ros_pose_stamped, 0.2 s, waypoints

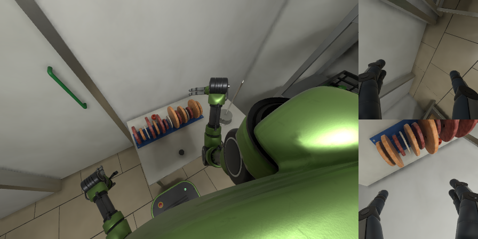R 532 -426 387, 71 13 -69, 17 93 34, 126, tips 0 -72 145, 12 71 147, -12 71 147. L 448 326 43, 60 18 -78, -75 -21 -63, 126, tips 0 75 145, 12 -74 147, -12 -74 147. Base. Head -29 56. Camera 96 -35 922, 49 -27 -83, -48 -88 0
right_pose: {position: {x: 0.5317, y: -0.4265, z: 0.3867}, orientation: {x: 0.145, y: 0.908, z: 0.128, w: 0.371}}
right_gripper: {position: 0.1258}
right_thumb: {thumb_x: 0.0000, thumb_y: -0.0719, thumb_z: 0.1454}
right_index: {index_x: 0.0115, index_y: 0.0712, index_z: 0.1467}
right_middle: {middle_x: -0.0115, middle_y: 0.0710, middle_z: 0.1467}
left_pose: {position: {x: 0.4481, y: 0.3263, z: 0.0427}, orientation: {x: -0.752, y: 0.568, z: -0.198, w: 0.269}}
left_gripper: {position: 0.1261}
left_thumb: {thumb_x: 0.0000, thumb_y: 0.0752, thumb_z: 0.1454}
left_index: {index_x: 0.0115, index_y: -0.0741, index_z: 0.1465}
left_middle: {middle_x: -0.0115, middle_y: -0.0741, middle_z: 0.1465}
base: {forward: 0.0000, left: 0.0000, turn_left: 0.000}
head: {pan: -0.499, tilt: 0.971}

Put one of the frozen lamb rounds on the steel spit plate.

right_pose: {position: {x: 0.5224, y: -0.3652, z: 0.3456}, orientation: {x: 0.229, y: 0.876, z: 0.165, w: 0.392}}
right_gripper: {position: 0.1261}
right_thumb: {thumb_x: 0.0000, thumb_y: -0.0714, thumb_z: 0.1455}
right_index: {index_x: 0.0115, index_y: 0.0711, index_z: 0.1468}
right_middle: {middle_x: -0.0115, middle_y: 0.0709, middle_z: 0.1467}
left_pose: {position: {x: 0.4482, y: 0.3262, z: 0.0428}, orientation: {x: -0.752, y: 0.568, z: -0.199, w: 0.269}}
